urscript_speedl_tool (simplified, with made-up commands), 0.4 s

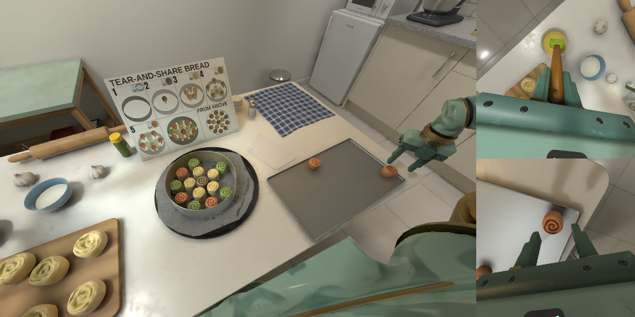R 552 475 357, -1 100 1, 85 1 -53, 51. L -679 250 91, -24 96 14, 45 -2 89, 19. Base. Head -23 51. Camera 550, 0 78 63, 100 0 0

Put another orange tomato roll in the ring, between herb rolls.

right: speedl(in_tool([0.000, -0.013, 0.108, 0.01, 0.01, 0.00]), a=5)
right: rq_move(150)
left: speedl(in_tool([0.000, 0.000, 0.000, 0.00, 0.00, 0.00]), a=5)
left: rq_move(233)
set_base([0.000, 0.000, 0.000])
set_head([0.00, 0.00])
